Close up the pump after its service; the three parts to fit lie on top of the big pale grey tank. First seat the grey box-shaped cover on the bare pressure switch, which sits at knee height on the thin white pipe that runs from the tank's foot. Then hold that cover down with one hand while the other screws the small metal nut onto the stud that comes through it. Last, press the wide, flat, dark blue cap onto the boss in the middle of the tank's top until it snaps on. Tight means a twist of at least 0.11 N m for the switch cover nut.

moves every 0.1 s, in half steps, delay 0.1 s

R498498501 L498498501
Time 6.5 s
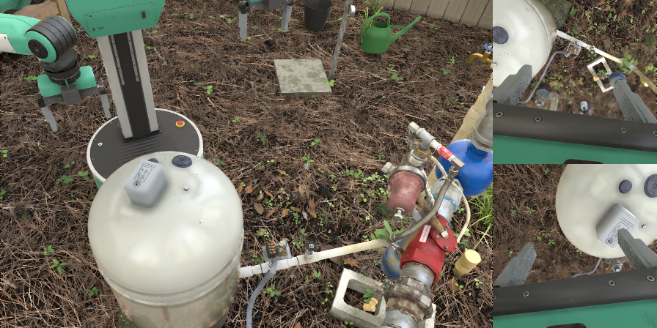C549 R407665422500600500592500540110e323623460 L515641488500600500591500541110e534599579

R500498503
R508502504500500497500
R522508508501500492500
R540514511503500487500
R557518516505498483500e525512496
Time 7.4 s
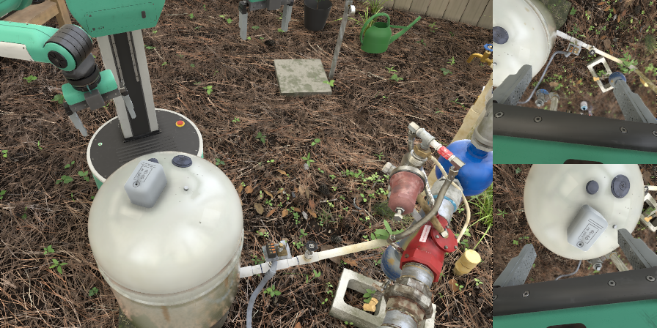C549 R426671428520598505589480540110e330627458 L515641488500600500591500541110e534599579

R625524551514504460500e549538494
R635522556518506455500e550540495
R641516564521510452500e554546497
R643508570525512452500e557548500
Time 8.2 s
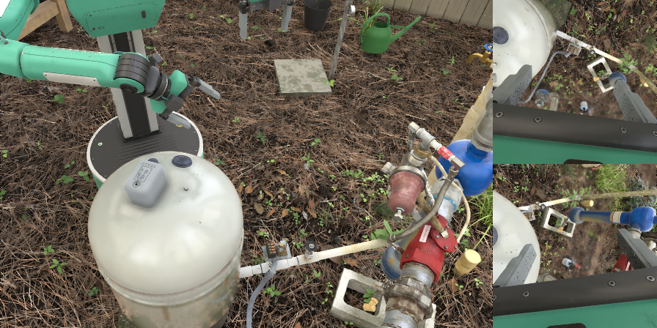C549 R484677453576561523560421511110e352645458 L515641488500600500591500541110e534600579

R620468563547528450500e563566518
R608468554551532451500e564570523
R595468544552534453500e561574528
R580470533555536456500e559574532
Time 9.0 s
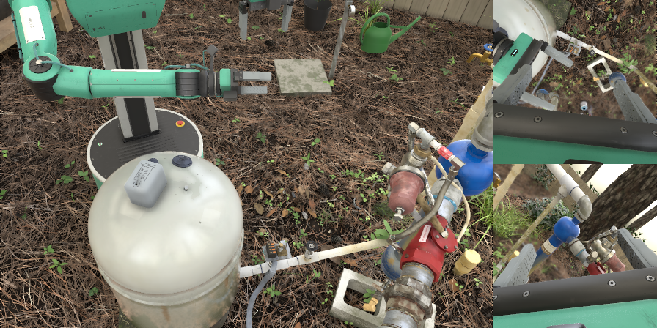C549 R523668468600493495492424436110e376670470 L515641488500600500591500541110e534599579

R518516501554540475500e548558546
R509526498551540480500e545550546
R500532500547540482500e542544546
R493538501546538486500e536542545
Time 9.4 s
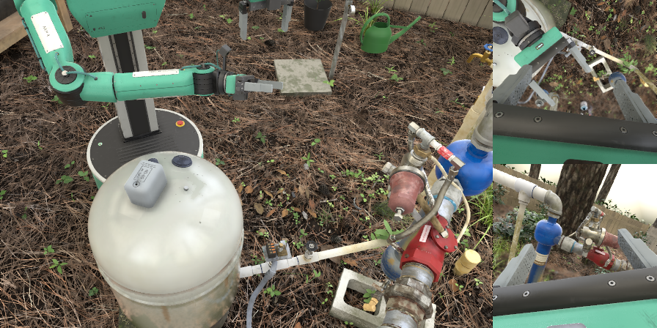C549 R527672468591485462460456420110e385681479 L515641488500600500591500541110e534599579

R488544504542536489500e536538545
R485544507539534491500e532534543
R483544511533530494500e529528539
R482540512529526497500e523522535
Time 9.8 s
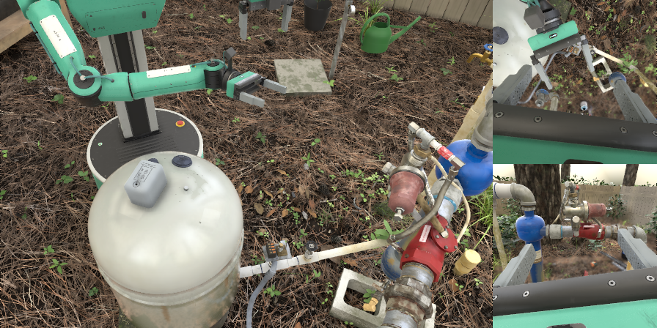C549 R525682469578493437437484424110e391688487 L515641488500600500591500541110e534599579

R482536512524522498500e522518531
R483530514522520498500e517516527
R485524510517516499500e515512522
R489516509512512498500e511508517
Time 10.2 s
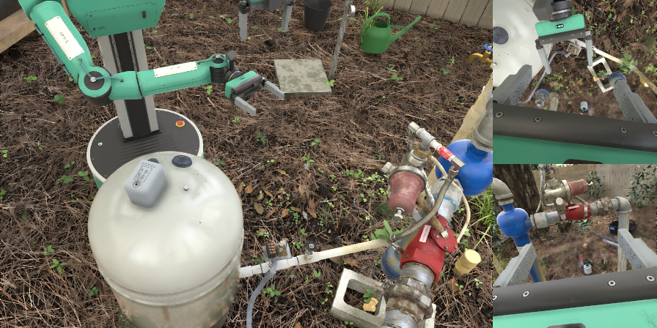C549 R522689471567504426426497433110e395692493 L515641488500600500591500541110e534599579

R491510505506506501500
R494502505503502500500
hold
hold
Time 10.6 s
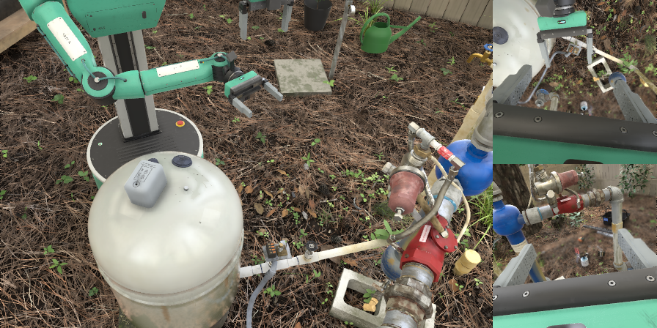C549 R520691472564507423423500436110e395692494 L515641488500600500591500541110e534599579

R498498501
hold
L497498500
L495498494499496498500
L492500486499490498500
L488502476497482497500
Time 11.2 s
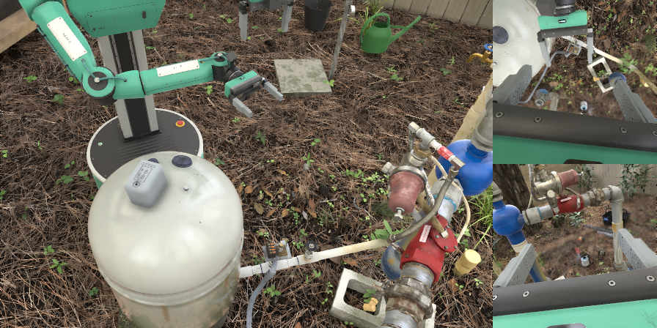C549 R521692472564507423423500436110e395692494 L515641487501600500591499542110e534599578

L487504464497476497500e488504463
L481508454496468495500e485508453
L476512445495462497500e482512445
L470512437493458495500e477512439
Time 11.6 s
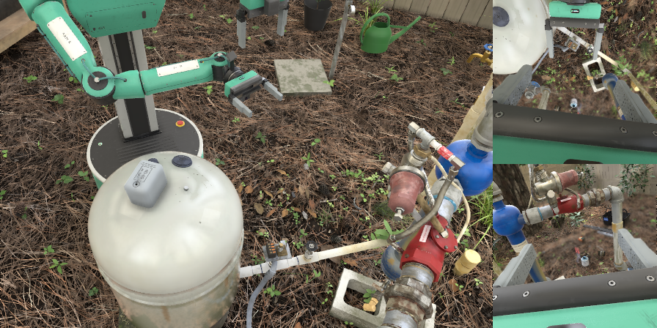C549 R521692472564507423423500436110e395692494 L512643479503600498581498559110e531600569

L466516430492454496500e473514434
L460520425490448498500e468518428
L453526420489444499500e464522426
L445530416487442500500e459528420
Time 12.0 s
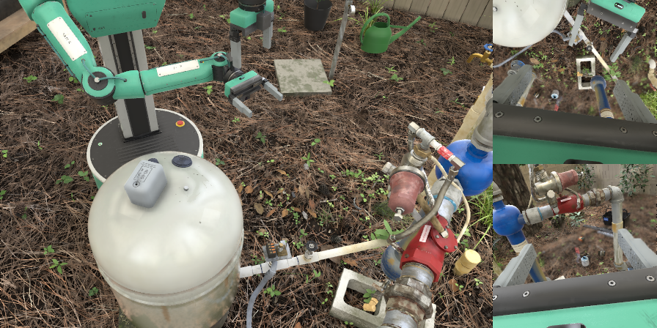C549 R521692472564507423423500436110e395692494 L505647464507600494555501583110e524603555

L438536414488438502500e453532420
L432542416488436504500e449538420
L425546417487436506500e446542423
L420550420485434507500e443546426
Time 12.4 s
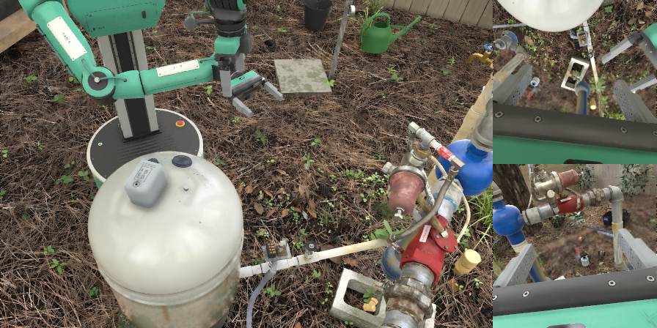C549 R521692472564507423423500436110e395692494 L493656446508599490513509599110e514610539

L416552424486434508500e438552426
L412554429487434513500e436556431
L409556435488436514500e433556436
L410558442488438514500e432554441
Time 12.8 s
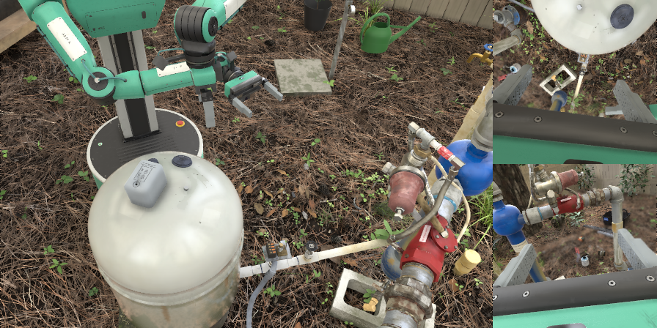C549 R521691472564507423423500436110e395692494 L475667430507599485466517592110e501620525

L410558452491442515500e434552450
L413554459491444515500e438550458
L418552466494448515500e437548463
L422548470494452515500e441546468
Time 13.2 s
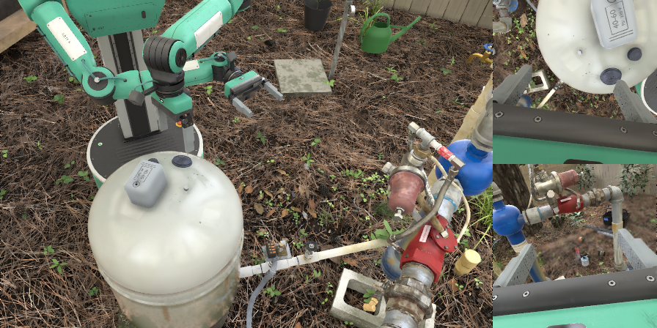C549 R521692472564507423423500436110e395692494 L457679420504598481429516569110e488629517

L430542477496458514500e447540476
L438538483497462513500e450538476
L447532489498468510500
L457524494499476508500
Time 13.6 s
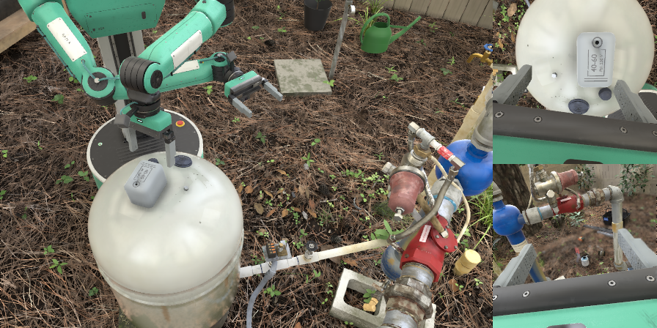C549 R520691472564507423423500436110e395692494 L443688415500598480411509545110e479636512

L469518497499482506500
L480510498500488503500
L490504500
hold
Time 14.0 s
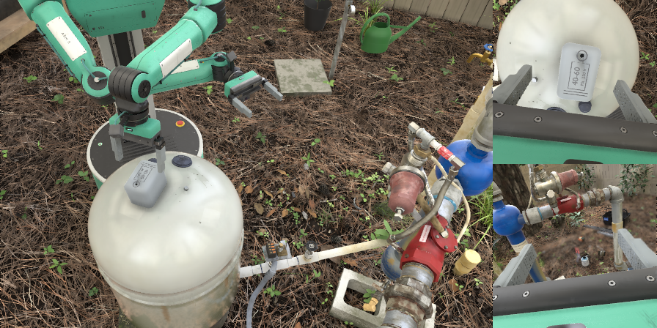C549 R520692472564507423423500436110e395692494 L437692414499598479406506534110e475638511

hold
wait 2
L498496504
hold
L498496504
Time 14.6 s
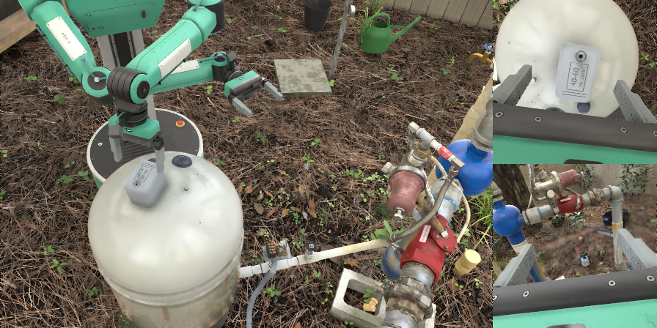C549 R520691472564507424423500436110e395692494 L438692414499598479406506534110e476638511

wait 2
L497500503500500500486
L495514504
L494530505499500498500
L495550507497500497500
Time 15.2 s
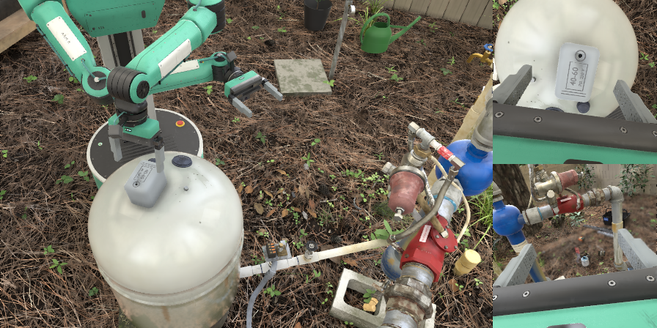C549 R520691472564507424423500436110e395692494 L437694414499598479406506534110e476640511

L496562508
L499564506499500498500
L501560504
L503548503
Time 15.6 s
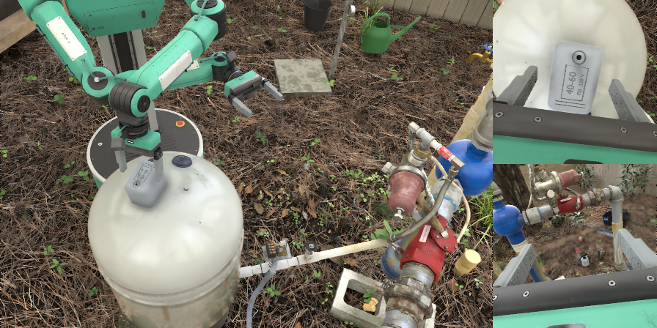C549 R520692472564507424423500436110e395692494 L437706415500598478406508534096e477646511

L503536503
L501518504
hold
hold
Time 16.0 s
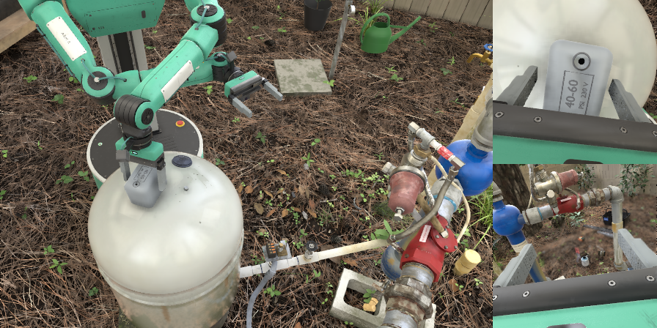C549 R520692472564507424423500436110e395692494 L438713415500598478406508534096e477649512

L498498501
hold
L498498501500500500460
L498498501500500500460
L498498504500500500460
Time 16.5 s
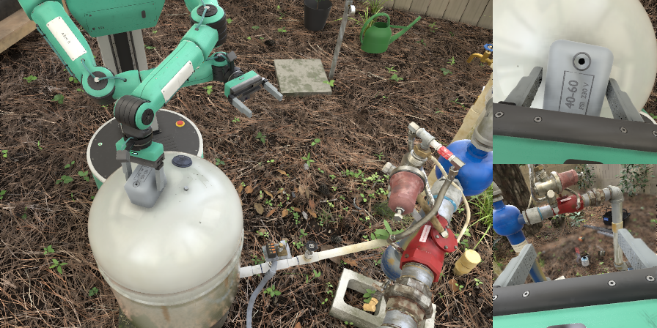C549 R520692472564507424423500436110e395692494 L438713415500598478406508534070e477649512

L498498504500500500490
L500498503500500500490
L498498501500500500490
hold
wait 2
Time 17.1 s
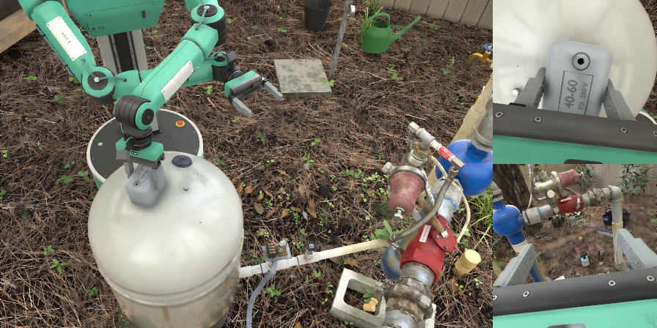C549 R520692472564507424423500436110e395692494 L438713415500598478406508534070e477649512

hold
L497478503
L496454501
L505430503499494498500
L519422508499486498500
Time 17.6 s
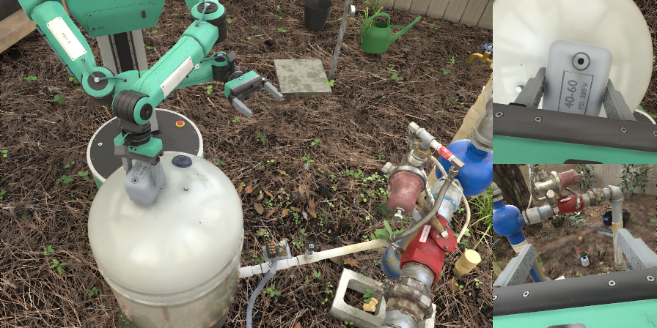C549 R520692472564507424423500436110e395692494 L438705415501598478406508533070e478645512

L541438513498474501500
L559464516498466501500
L569482519497462500500
L570484520497462500500
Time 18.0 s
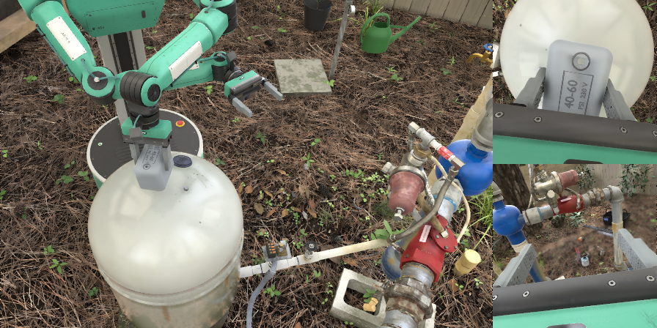C549 R521692472564507424423500436110e395692494 L449697418505597477401508511070e487639515

L569484522498462501500
L568484520498462501500
L568484520497462500500
L568484520499462498500
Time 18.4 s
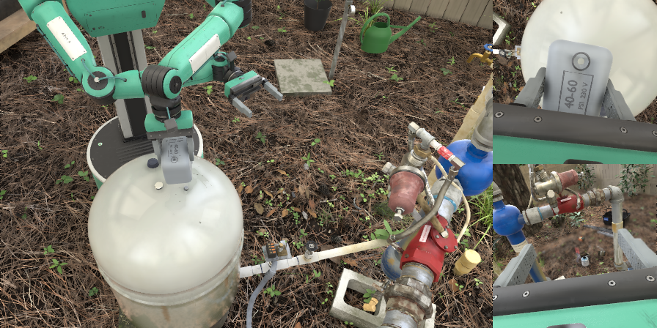C549 R521692472564507424423500436110e395692494 L464694421511597478402507483070e496637519

L569482522500462500500
L568484520498462501500
L568484520497462500500
L566484521497462500500
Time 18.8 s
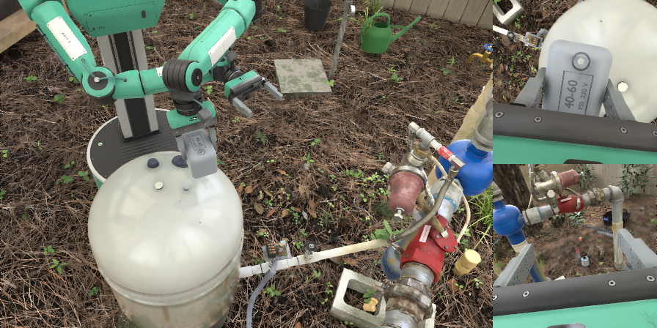C549 R521692472564507424423500436110e395692494 L479691425516597480410506457070e503635524

L566482521497462500500
L569482522497462500500
L569482522499462498500
L566484521500462500500
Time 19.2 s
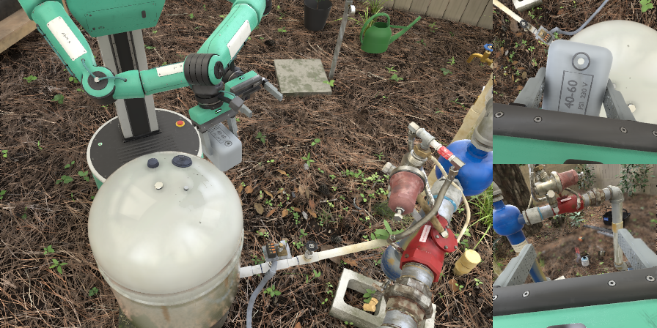C549 R521692472564507424423500436110e395692494 L493688429521596484425505434070e509633528

L566484521498462501500
L565482520497462500500
L566482521497462500500
L566482521497462500500
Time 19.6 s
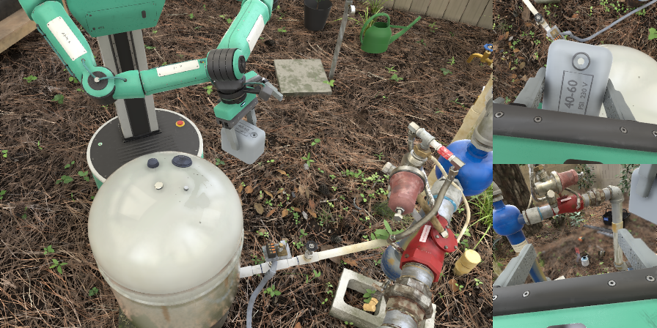C549 R521692472564507424423500436110e395692494 L508685433525596489447504416070e513632532

L566484521497462500500
L566484521499462498500
L566484521499462498500
L566482521497462500500
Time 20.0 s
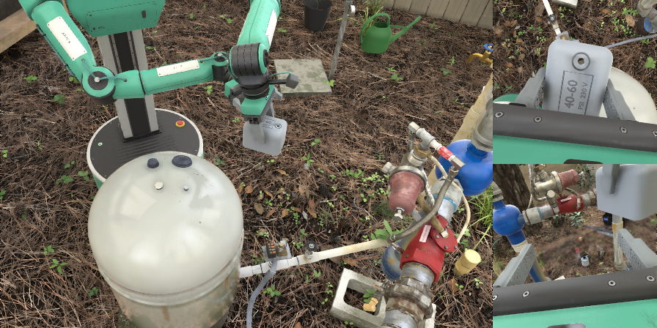C549 R521692472564507424423500436110e395692494 L522682437527596494472502404070e516631534

L564482523497462500500
L564482523497462500500
L564484523498462501500
L563484521498462501500
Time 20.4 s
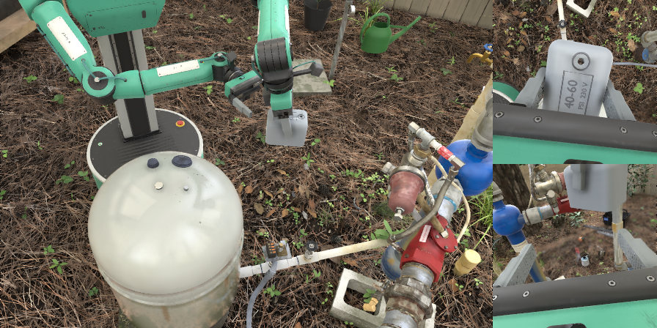C549 R521692472564507424423500436110e395692494 L537679442527596500499500400070e517630535

L553486519497468500500
L540488514499476498500
L522490511499486498500
hold
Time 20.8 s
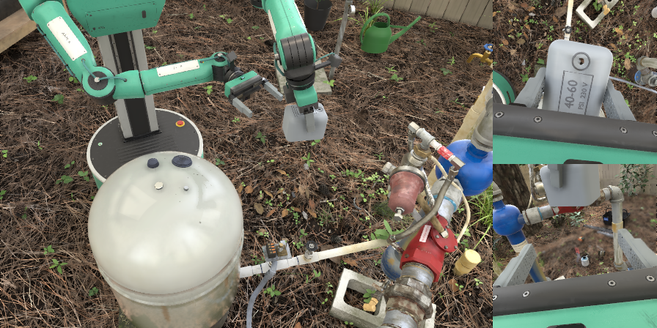C549 R521692472564507424423500436110e395692494 L546677444526596504518499402070e517630535

hold
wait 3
L493498501
hold
hold
